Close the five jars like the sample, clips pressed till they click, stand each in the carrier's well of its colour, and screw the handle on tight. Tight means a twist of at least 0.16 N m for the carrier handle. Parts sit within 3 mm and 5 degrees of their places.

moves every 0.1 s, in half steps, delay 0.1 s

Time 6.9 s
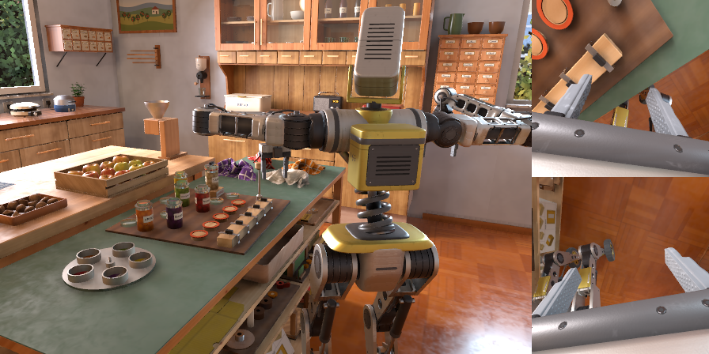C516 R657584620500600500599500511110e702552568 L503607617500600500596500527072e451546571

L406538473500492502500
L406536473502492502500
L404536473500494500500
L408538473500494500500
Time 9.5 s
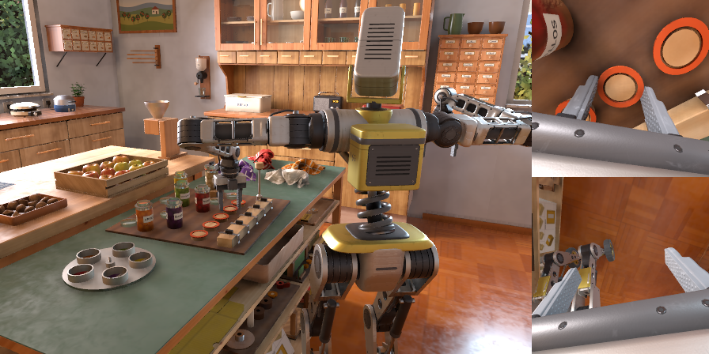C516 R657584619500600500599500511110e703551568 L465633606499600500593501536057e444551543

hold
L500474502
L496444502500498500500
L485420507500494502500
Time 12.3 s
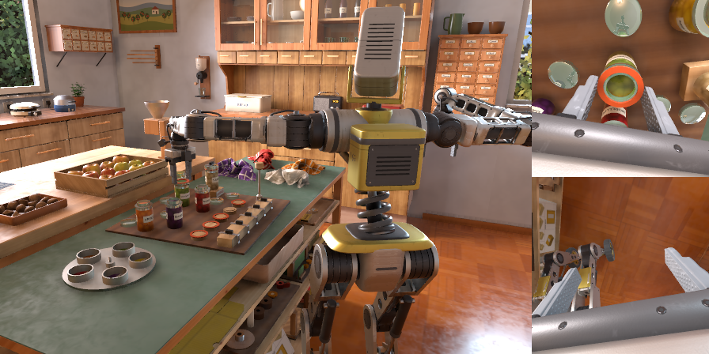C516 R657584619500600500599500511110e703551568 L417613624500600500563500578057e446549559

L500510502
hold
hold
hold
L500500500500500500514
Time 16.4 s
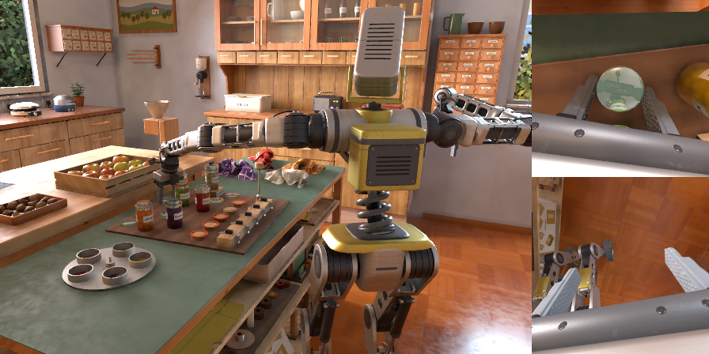C516 R657584619500600500599500511110e703551568 L399635634484598513562500578057e453561575

L502442500
L502418496
L509406495
L519404490
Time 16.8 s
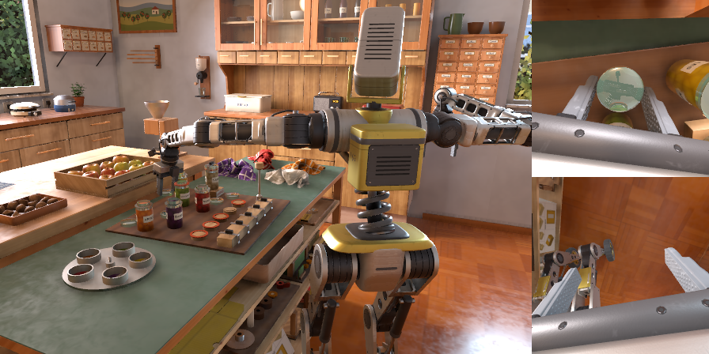C516 R657584619500600500599500511110e703551568 L399624634484598513562500578057e450555570

L532414481
L553434471
L566456464
L559480467
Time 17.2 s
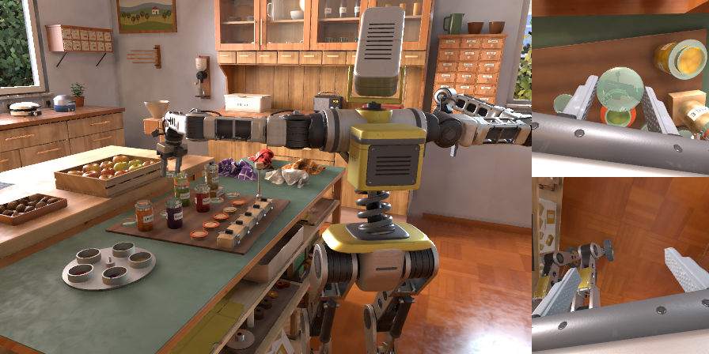C516 R657584620500600500599500511110e703551568 L407605630484598513562500578057e446548557

L542498476
L523504488
hold
hold
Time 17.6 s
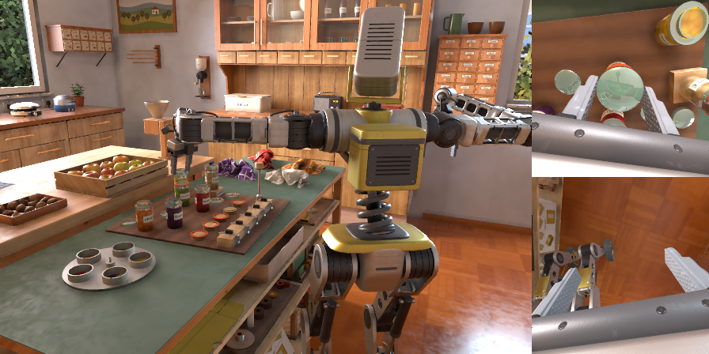C516 R657584619500600500599500511110e703551568 L416603625484598513562500578057e445548548

hold
hold
L502520502500502502500
L502540502
L500542502
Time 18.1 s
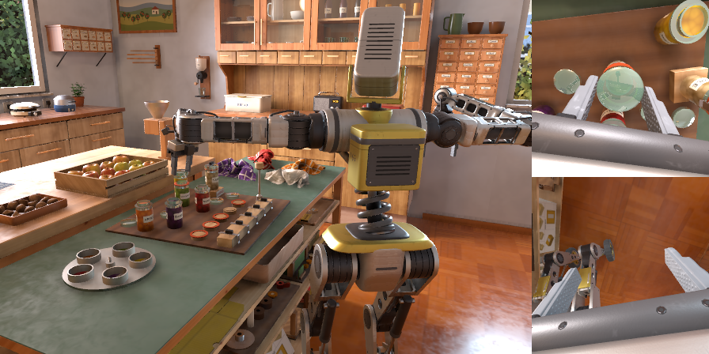C516 R657584619500600500599500511110e703551568 L417605625484598513563500578057e445548548

L500530500
L500520500
L500514500
hold
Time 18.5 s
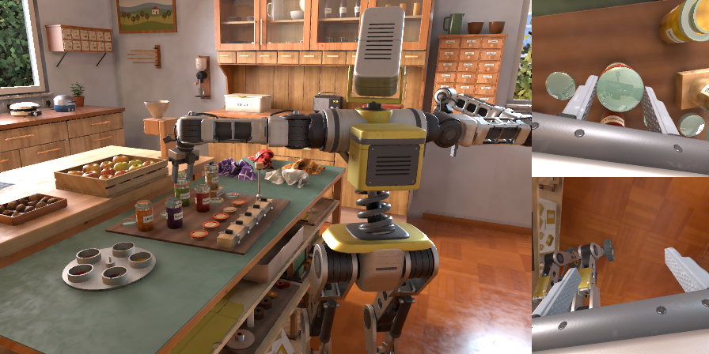C516 R657584619500600500599500511110e703551568 L417612625483598513563500578057e445549549

hold
L500502500500500500514
hold
hold
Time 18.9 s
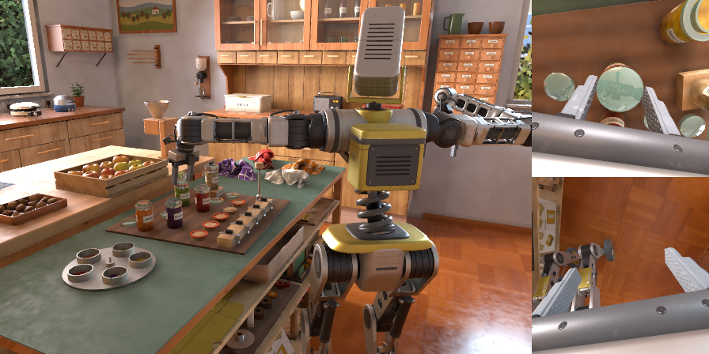C516 R657584619500600500599500511110e703551568 L417613625483598513563500578071e445550549

hold
L500496500
L502478498
L508460499500500500460
L532464497498496498460
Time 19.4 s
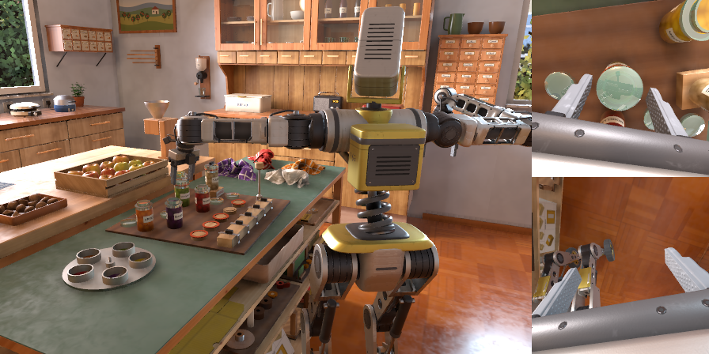C516 R657584620500600500599500511110e703551568 L417611625483598513563500578071e445549548

L561478494496492496460
L583494492496490496490
L595502489495488493500
L602508487495488491500
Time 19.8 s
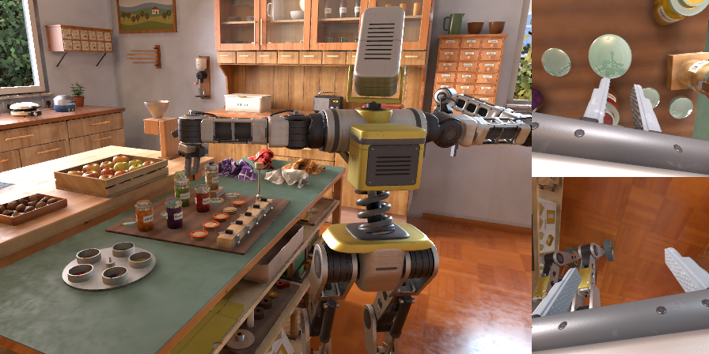C516 R657584619500600500599500511110e703551568 L429606624485598511559500581028e444549546

Re502500500 L604510488495488491500e500494504
L604512488495488493500e501494512
L601514489497488494500e500498518
Re502502500 L601520489497488492500e502500522
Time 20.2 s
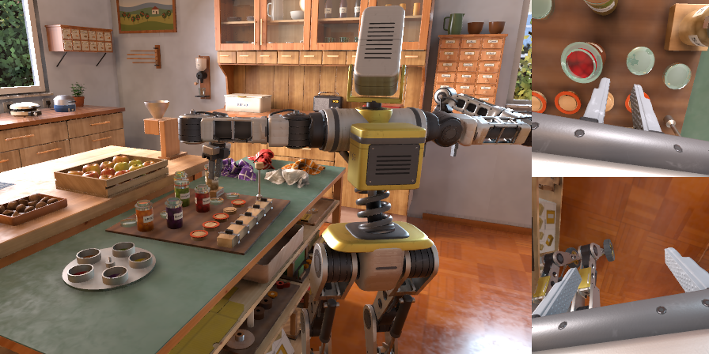C516 R657584619500600500599500511110e703551568 L452607621489599506551500586028e445548547

L601522489497488492500e505502531
L599524489497488492500e505502535
L599524489497488492500e506502541
L597524489497488492500e508504545
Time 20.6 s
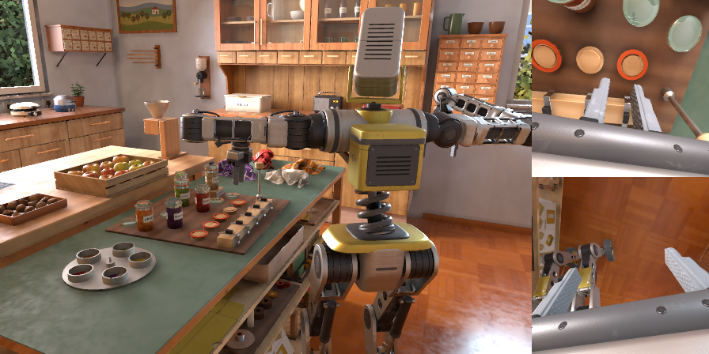C516 R657584619500600500599500511110e703551568 L474612619494600503543500590028e445548553

L589524490497490492500e512504547
L567524492497492494500
L545522496498494496500
L522514498
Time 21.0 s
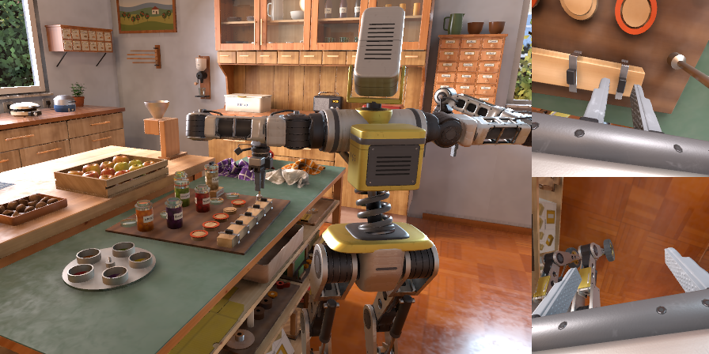C516 R657584620500600500599500511110e703551568 L493618617499600500536501593028e447549563

hold
hold
hold
hold
hold
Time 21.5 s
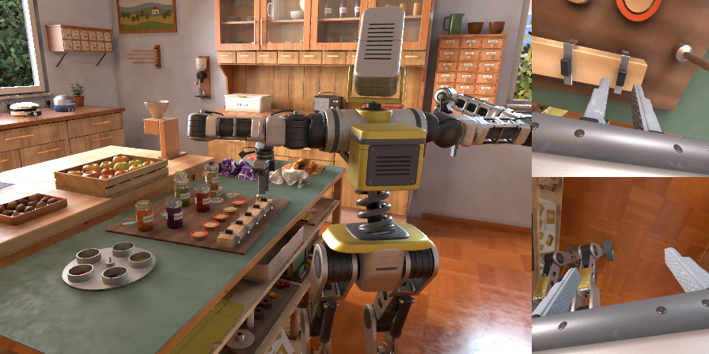C516 R657584619500600500599500511110e703551568 L496619616500600500535500594028e448550565

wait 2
L500520502500498500500
L500540504500496500500
L498542502
L500530500
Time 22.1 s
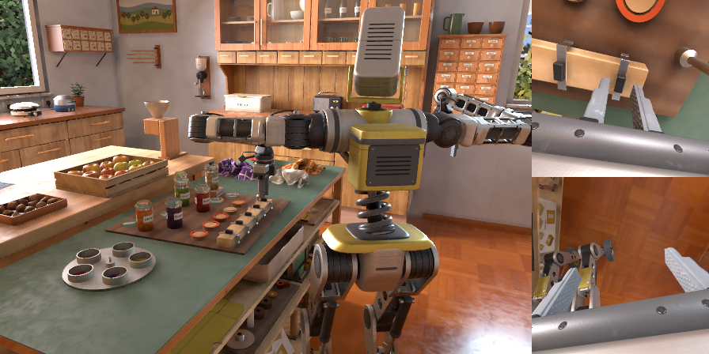C516 R657584620500600500599500511110e703551568 L496625617500600500533500594028e448551566

L500516500
L500506500
hold
L500500498500500500472
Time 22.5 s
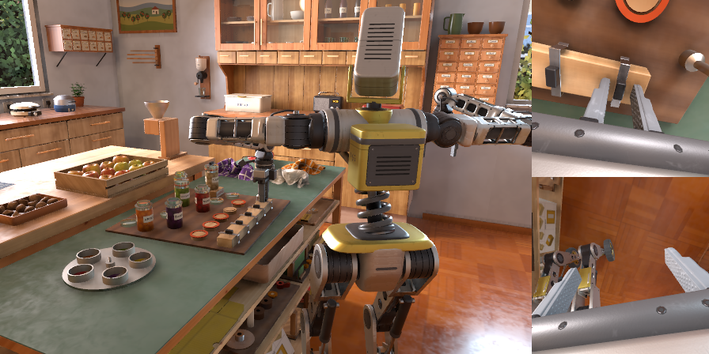C516 R657584620500600500599500511110e703551568 L496628617500600500533500594028e449553566

hold
hold
hold
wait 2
L500472500
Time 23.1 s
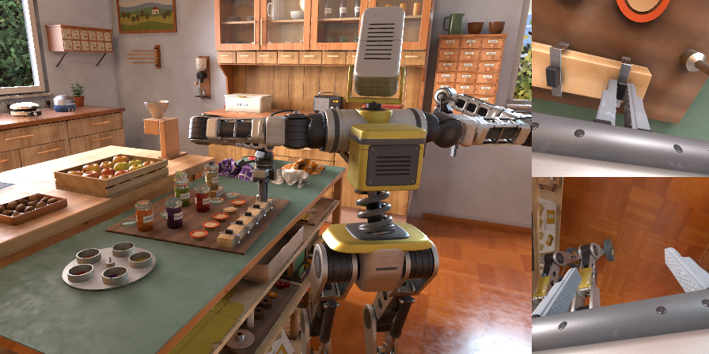C516 R657584619500600500599500511110e703551568 L496628617500600500533500594011e449553566

L496446502
L476440504500502500500
L451448506500504500500
L425458507500504500500
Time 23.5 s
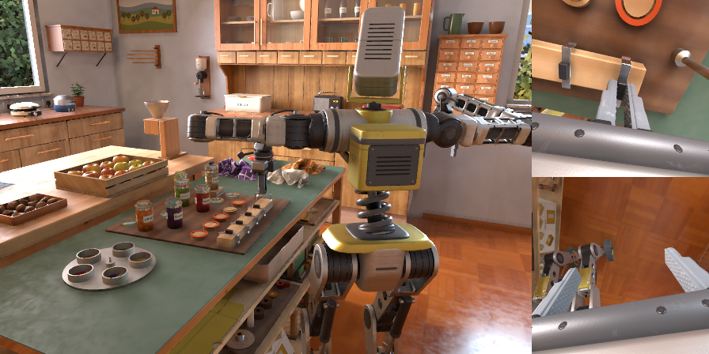C516 R657584620500600500599500511110e703551568 L492617617500600500534500594011e447549561

L407466509500506500500
L399470511500506500500
L398470513500506500500
L399470511500506502500
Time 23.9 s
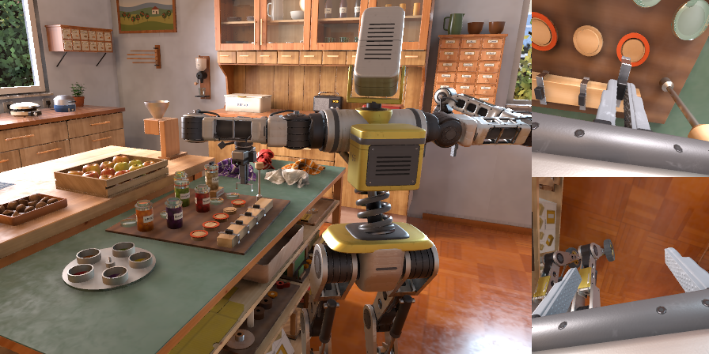C516 R657584619500600500599500511110e703551568 L474611619500600500537500593011e445549553

L399470511500506502500
L399470511500506500500
L399470511500506500500
Re502500500 L399472511500506502500e501488510
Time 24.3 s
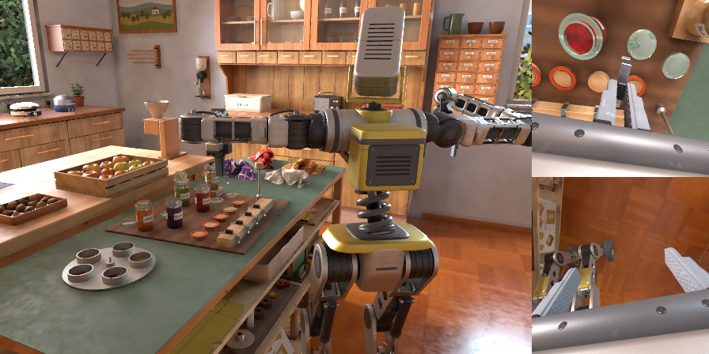C516 R657584619500600500599500511110e703551568 L452604621501600500542500591011e445548549

L398474513500506502500
L398478513500508502500
L405488511500506502500
L425498509500504502500
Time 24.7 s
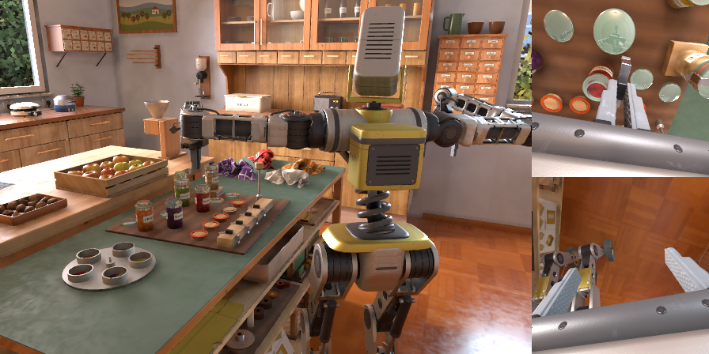C516 R657584620500600500599500511110e703551568 L429598624501600500546500589011e445546554

L449506507500504502500
L474506504
hold
hold
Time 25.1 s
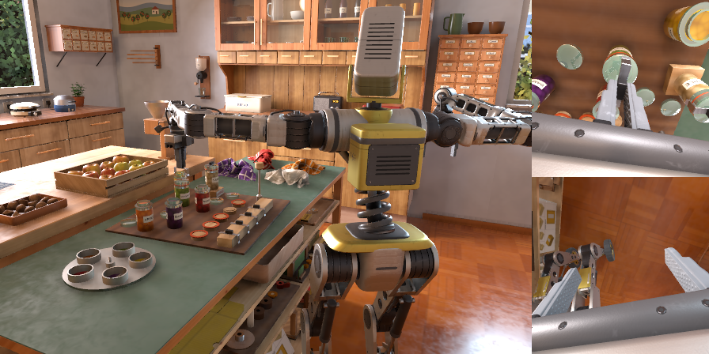C516 R657584620500600500599500511110e703551568 L417598625501600500548500588011e446546559

hold
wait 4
L502502500
hold
L500500500
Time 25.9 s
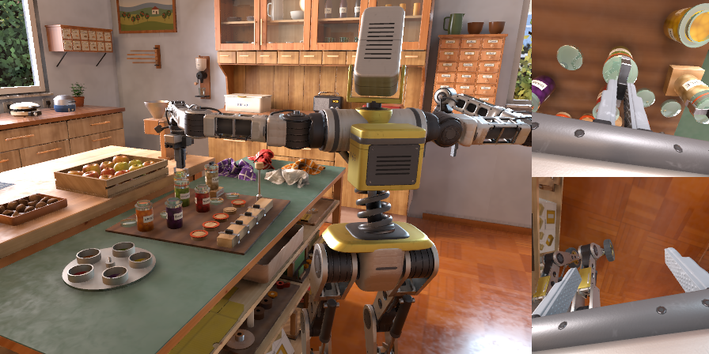C516 R657584619500600500599500511110e703551568 L417598625500600500548500588011e446546559

hold
L500506500
L500520500
L498532500502500502500
L498538500
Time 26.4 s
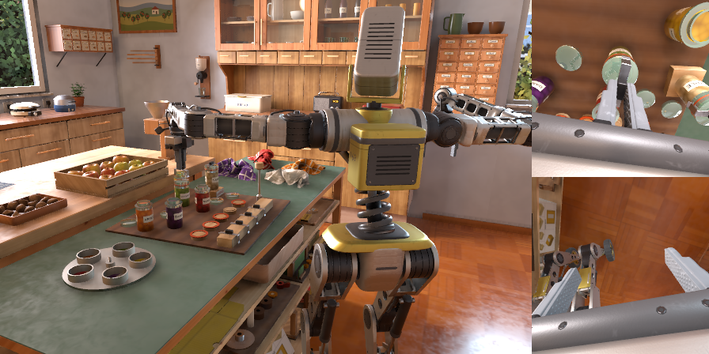C516 R657584619500600500599500511110e703551568 L417601625500600500548500588011e446547559

L500536500500500500500
L500532500
L500524500
L500516500
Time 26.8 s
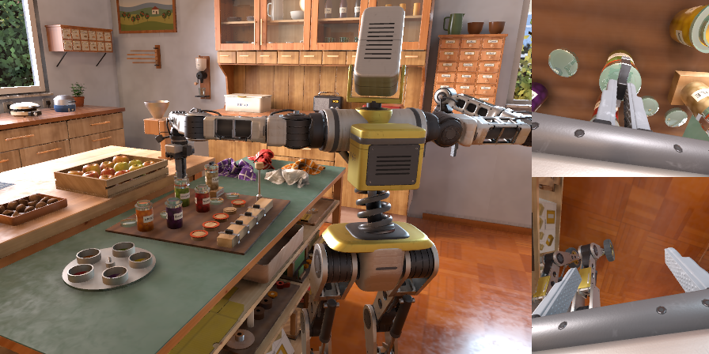C516 R657584620500600500599500511110e703551568 L417608625500600500548500588011e446549559

hold
L498508502
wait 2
L498500502
L498494502
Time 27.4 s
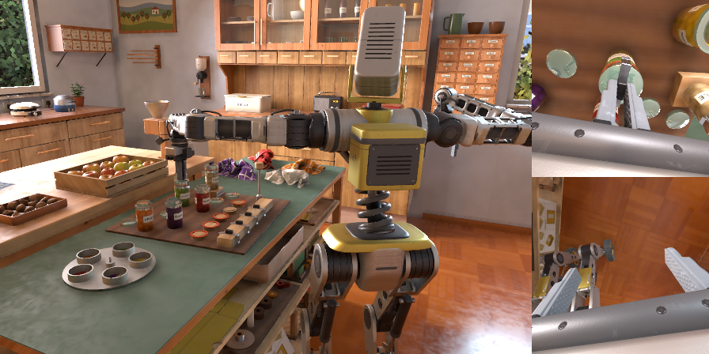C516 R657584619500600500599500511110e703551568 L417610625500600500548500588011e446549559

L500484502
L502478500
L500484500
L500494500
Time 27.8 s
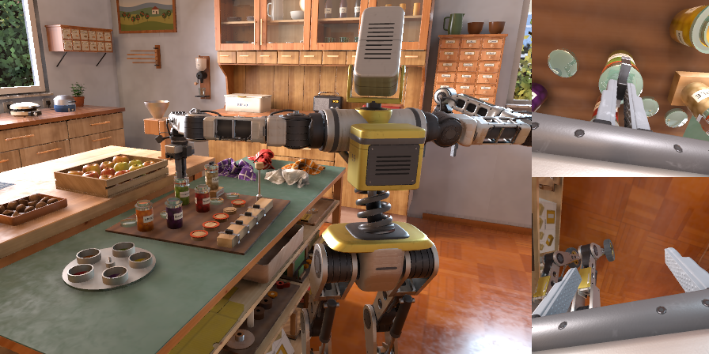C516 R657584619500600500599500511110e703551568 L417607625500600500548500587011e446549559

L500494500
hold
hold
hold
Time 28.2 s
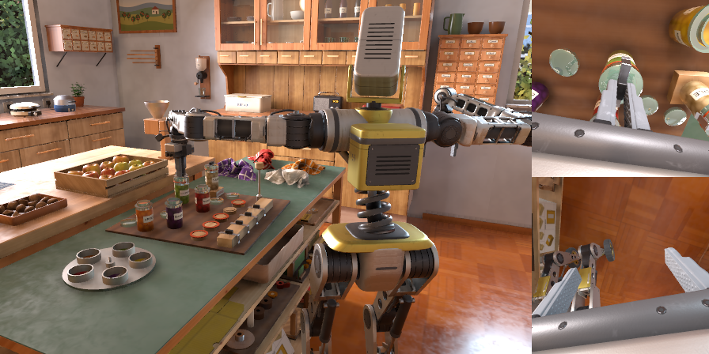C516 R657584620500600500599500511110e703551568 L417607625500600500548500588011e446548559

L500508500
L500516500
L502514500
L502508500500500500515
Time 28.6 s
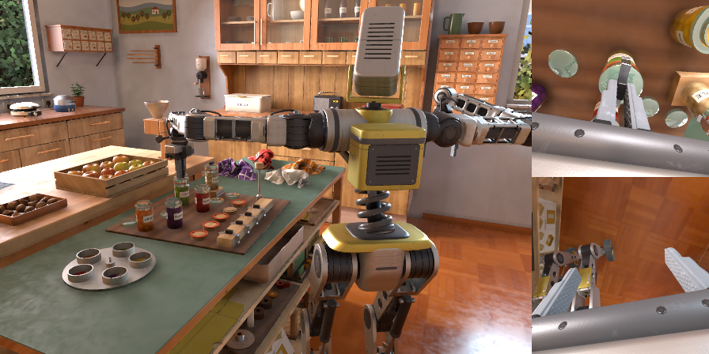C516 R657584620500600500599500511110e703551568 L417609625500600500548500588011e446549559

hold
L500500500
hold
L500498500
Re502500500 L504478498e498488496
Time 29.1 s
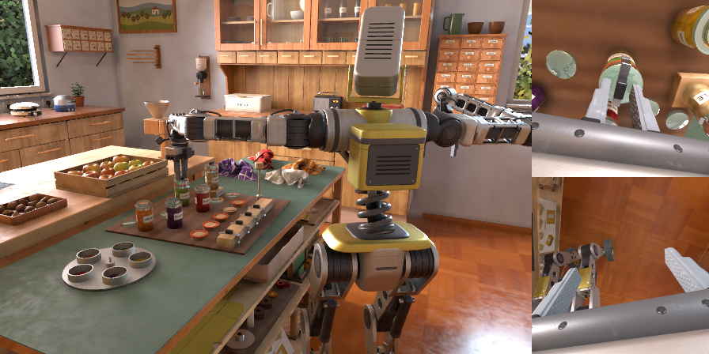C516 R657584620500600500599500511110e703551568 L417610625500600500548500588026e446549559

L512458499502504502540
L538464500505512507540
L566484500507520513529
L588502500511524515500
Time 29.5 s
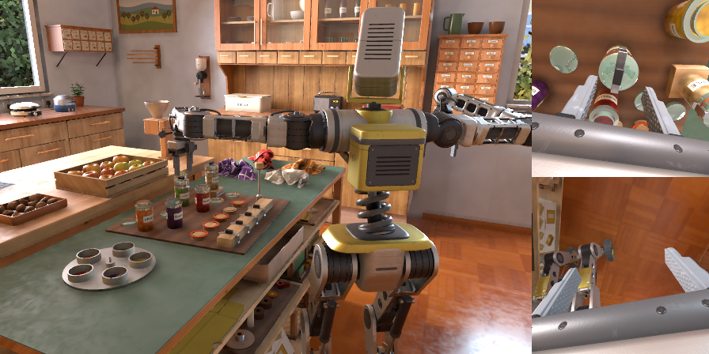C516 R657584619500600500599500511110e703551568 L421603625497600502552499585066e446547555

L600512501513528515500
L604518500513530515500
L604524500515528515500
L598538501515526513500
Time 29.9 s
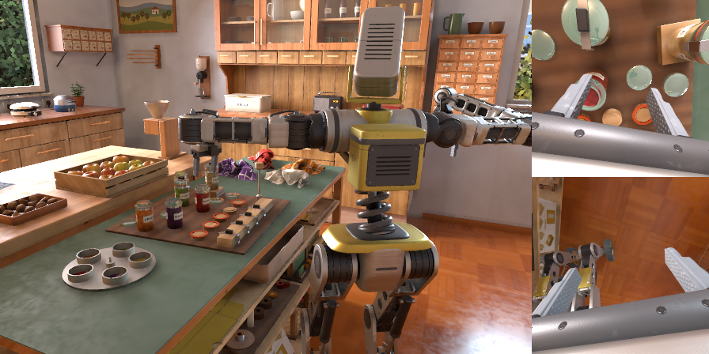C516 R657584619500600500599500511110e703551568 L442605625486598513569500573072e444548546

L592552503513526511500
L584564502511524509500
L574566501511520507500
L554558501510516503500
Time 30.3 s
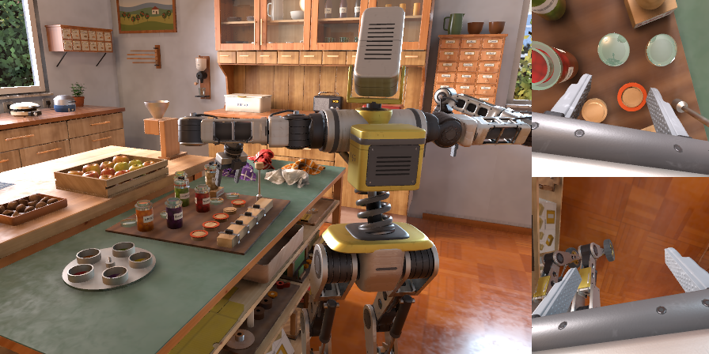C516 R657584619500600500599500511110e703551568 L462616625480594526581501558072e444550546

L534544501506510501500e500504518
L516524499502504500500e501498512
hold
L500502500
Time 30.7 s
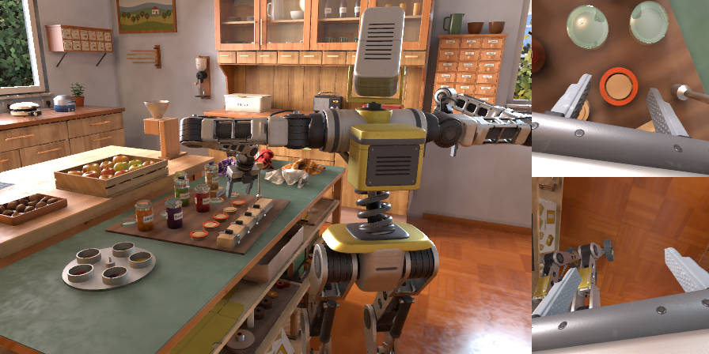C516 R657584620500600500599500511110e703551568 L471626626480593532586500552072e445551550

hold
hold
hold
L498520498
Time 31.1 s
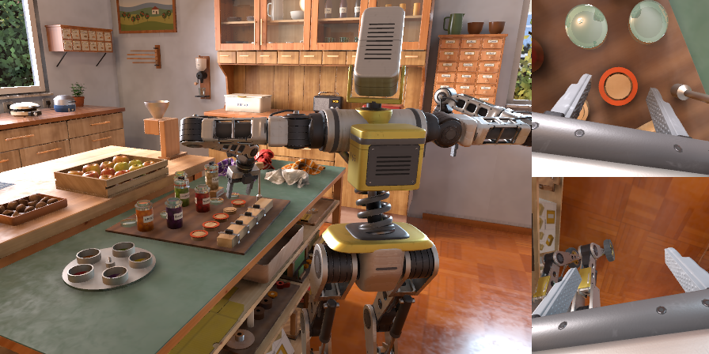C516 R657584620500600500599500511110e703551568 L471626626481593532586500552072e445551550

L500540498500500502500
L500536498
L500520500
L500508500
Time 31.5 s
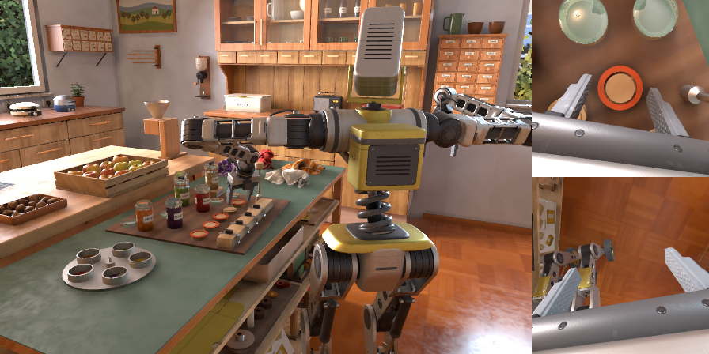C516 R657584620500600500599500511110e703551568 L471632625480593532586501552072e445553552

hold
hold
L500500500500500500482
hold
hold
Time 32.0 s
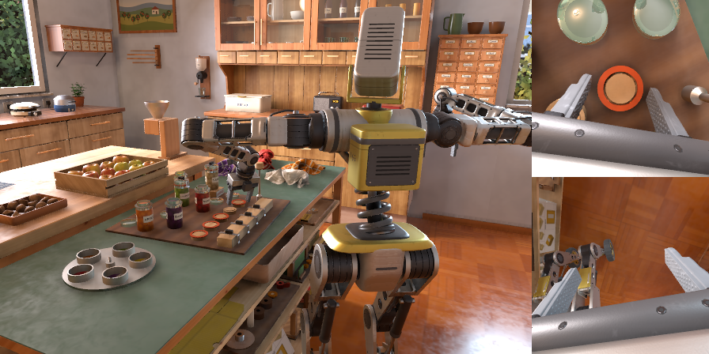C516 R657584619500600500599500511110e703551568 L471633625480593532586501552070e445553553

hold
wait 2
L498476500
L494450503
L475434514500498500500
